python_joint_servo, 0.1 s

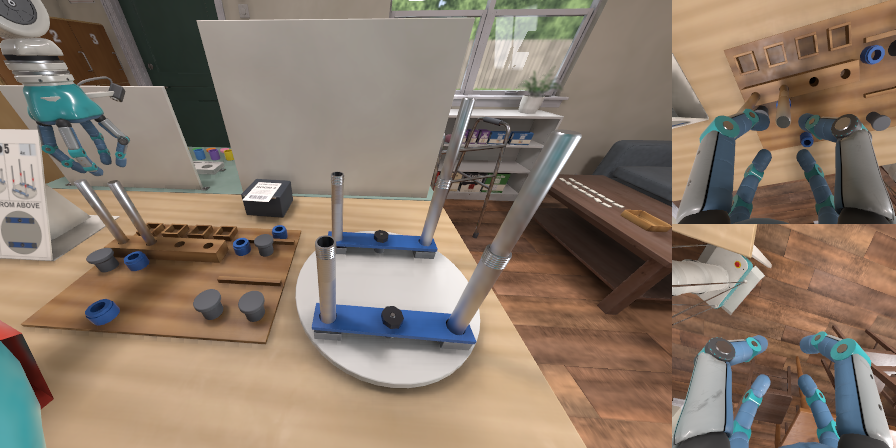R joints 60 107 -45 130 -67 90 -48, 296 -400 1186, 0 0 -100, 1 -100 0, 47, tips 0 -30 123, 29 0 123, 0 30 123, -30 0 123. L joints 39 115 -75 103 -71 53 -38, 263 632 1016, 0 1 -100, 85 -52 0, 42, tips 0 28 123, 28 0 123, 0 -27 123, -28 0 123. Torso joints 562. Base. Head 32 36. Camera 150 46 1172, 69 43 -59, 53 -85 0
right.servo_j([1.050, 1.873, -0.784, 2.278, -1.175, 1.569, -0.831])
right.gripper.move(0.047)
right.move_thumb(0.000, -0.030, 0.123)
right.move_index(0.029, 0.000, 0.123)
right.move_middle(0.000, 0.030, 0.123)
right.move_ring(-0.030, 0.000, 0.123)
left.servo_j([0.681, 2.012, -1.314, 1.791, -1.233, 0.930, -0.663])
left.gripper.move(0.042)
left.move_thumb(0.000, 0.028, 0.123)
left.move_index(0.028, 0.000, 0.123)
left.move_middle(0.000, -0.027, 0.123)
left.move_ring(-0.028, 0.000, 0.123)
torso.move(0.562)
base.move(0.000, 0.000, 0.000)
head.move(0.558, 0.629)

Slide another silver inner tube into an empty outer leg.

right.servo_j([1.050, 1.871, -0.784, 2.277, -1.175, 1.571, -0.830])
right.gripper.move(0.046)
right.move_middle(0.000, 0.029, 0.123)
left.servo_j([0.673, 1.997, -1.320, 1.784, -1.241, 0.916, -0.659])
left.move_thumb(0.000, 0.027, 0.123)
left.move_middle(0.000, -0.028, 0.124)
left.move_ring(-0.028, 0.000, 0.124)
